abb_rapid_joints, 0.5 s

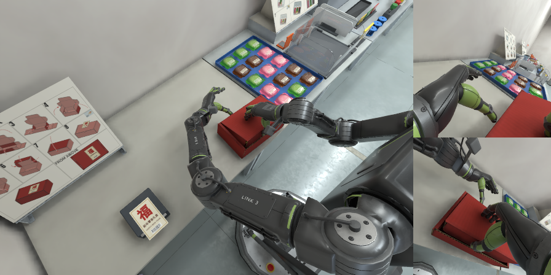R joints 25 2 -48 117 -8 -105 43, 420 7 894, 4 0 -100, 100 4 4, 73, tips 15 5 125, 21 92 125, 3 95 124, -12 87 122, -27 88 109. L joints 58 23 -80 49 -15 35 132, 600 5 861, -17 -86 -49, -92 32 -24, 96, tips 17 15 121, 21 -104 125, 4 -106 125, -13 -107 121, -28 -104 102. Torso joints 435. Base. Camera 181 429 1597, 39 -29 -87, -60 -80 0
T_ROB_R: MoveAbsJ [25.3,2.3,-47.5,117.0,-7.8,-104.6,43.0], vmax, fine, tool0;
T_ROB_R: g_MoveTo 73.3;
T_ROB_R: Set_thumb [15.1,4.7,124.7];
T_ROB_R: Set_index [20.5,91.5,125.3];
T_ROB_R: Set_middle [3.4,94.5,124.4];
T_ROB_R: Set_ring [-12.3,86.6,121.7];
T_ROB_R: Set_little [-27.1,88.4,109.1];
T_ROB_L: MoveAbsJ [57.6,22.6,-80.2,49.4,-15.4,35.4,132.2], vmax, fine, tool0;
T_ROB_L: g_MoveTo 96.0;
T_ROB_L: Set_thumb [17.0,14.8,120.6];
T_ROB_L: Set_index [20.7,-104.2,124.7];
T_ROB_L: Set_middle [4.3,-106.1,125.0];
T_ROB_L: Set_ring [-12.8,-106.9,121.2];
T_ROB_L: Set_little [-28.2,-104.2,102.3];
Set_torso [434.9];
Set_base [0.0,0.0,0.0];

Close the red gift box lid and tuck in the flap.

T_ROB_R: MoveAbsJ [19.6,5.7,-52.1,118.6,-13.8,-97.8,46.7], vmax, fine, tool0;
T_ROB_R: g_MoveTo 52.1;
T_ROB_R: Set_thumb [15.7,12.5,125.1];
T_ROB_R: Set_index [20.4,85.6,126.2];
T_ROB_R: Set_middle [4.4,87.1,125.3];
T_ROB_R: Set_ring [-12.3,84.8,121.7];
T_ROB_R: Set_little [-27.1,87.5,109.0];
T_ROB_L: MoveAbsJ [57.6,22.6,-80.3,49.4,-15.3,35.2,132.4], vmax, fine, tool0;
T_ROB_L: Set_thumb [15.0,12.0,123.0];
T_ROB_L: Set_index [20.7,-105.8,124.5];
T_ROB_L: Set_middle [4.3,-106.3,125.0];
T_ROB_L: Set_ring [-12.7,-106.3,121.4];
T_ROB_L: Set_little [-27.7,-103.7,102.5];
Set_base [-0.1,0.1,0.0];
